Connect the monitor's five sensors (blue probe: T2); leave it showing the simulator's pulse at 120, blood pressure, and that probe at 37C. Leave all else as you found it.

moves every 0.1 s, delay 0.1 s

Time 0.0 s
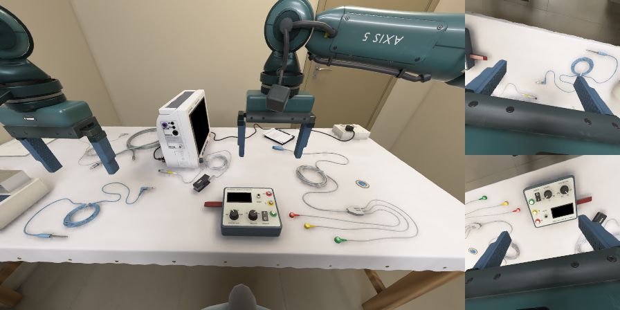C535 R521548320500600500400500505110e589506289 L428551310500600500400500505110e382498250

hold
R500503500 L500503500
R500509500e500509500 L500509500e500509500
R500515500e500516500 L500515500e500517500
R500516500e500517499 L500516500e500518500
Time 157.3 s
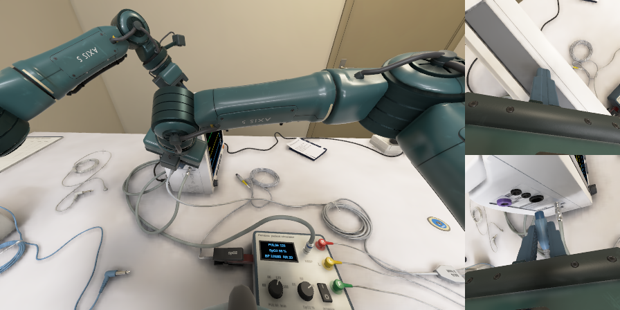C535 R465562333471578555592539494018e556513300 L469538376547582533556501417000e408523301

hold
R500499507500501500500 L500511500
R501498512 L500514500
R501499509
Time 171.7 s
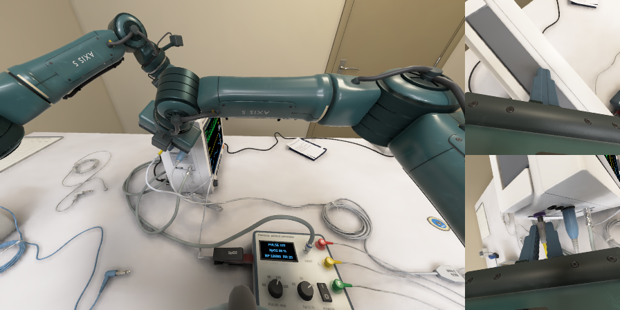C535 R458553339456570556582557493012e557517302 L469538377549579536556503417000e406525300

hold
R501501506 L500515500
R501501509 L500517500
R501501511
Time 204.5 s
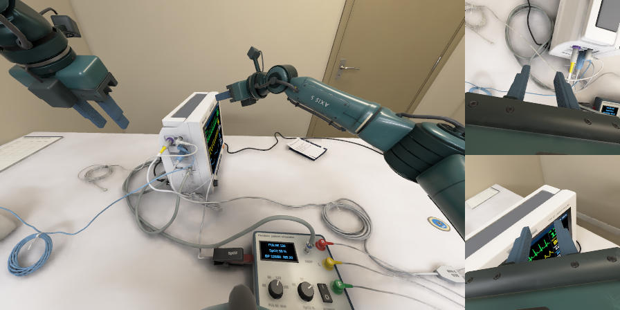C535 R498542391434532568571500570052e584538301 L427535326504590543600499493053e375520265

R530544510502511503540 L439498494504499501500
R526539509502510502540 L446499495504499501500
R520529507502508501535 L460499497
R512517504502505501500 L475499498501499500500
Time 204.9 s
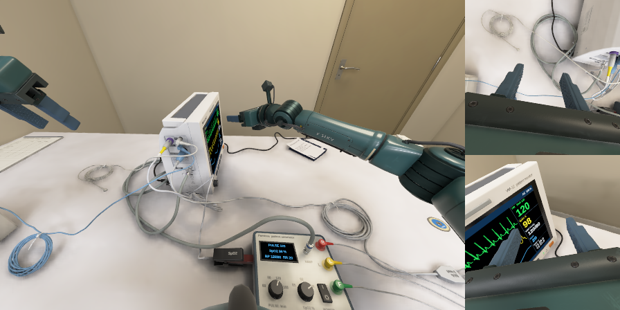C535 R507555394442528576580500561083e591548298 L408534324503588547600500494060e369530252

R506508503 L488499499
R502502501
R500500500
hold
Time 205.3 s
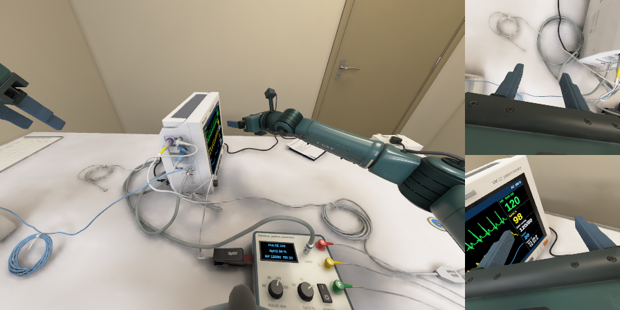C535 R509557395443527578581500559100e592550297 L404534323503588548600499495060e368531250

hold
hold
hold
L501500499
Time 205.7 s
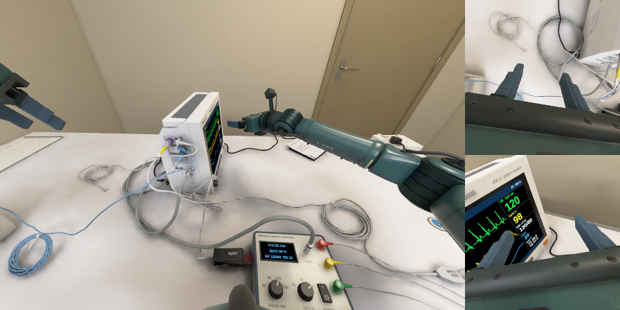C535 R509557395443527578581500559100e592550297 L405534323503588548600500495060e368531251

hold
hold
hold
hold
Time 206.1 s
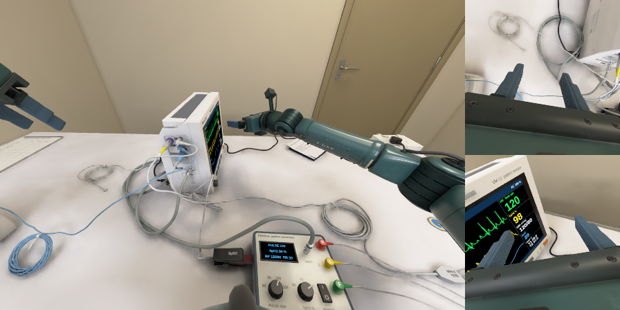C535 R509557395443527578581500559100e592550297 L405534323503588548600500495060e368531251

hold
hold
hold
hold
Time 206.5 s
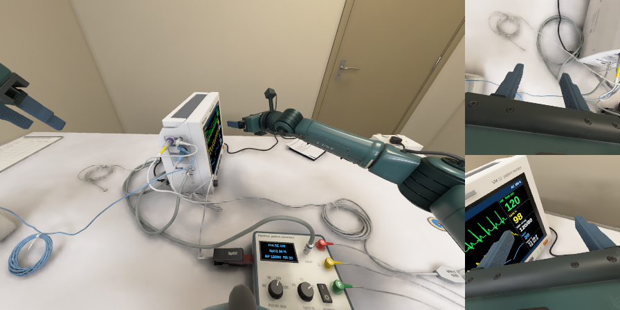C535 R509557395443527578581500559100e592550297 L405534323503588548600500495060e368531251

hold
hold
hold
hold
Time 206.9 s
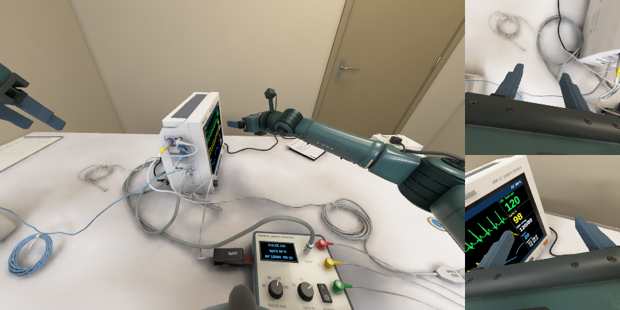C535 R509557395443527578581500559100e592550297 L405534323503588548600500495060e368531251

hold
hold
hold
hold
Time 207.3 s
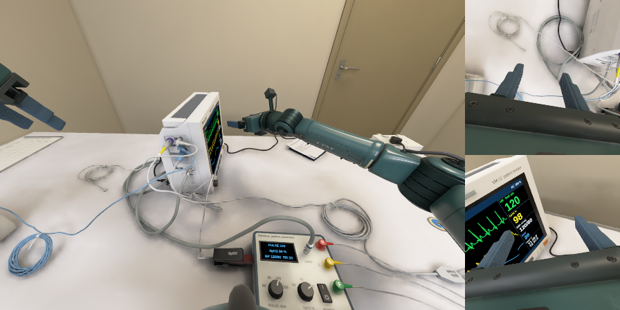C535 R509557395443527578581500559100e592550297 L405534323503588548600500495060e368531251

done
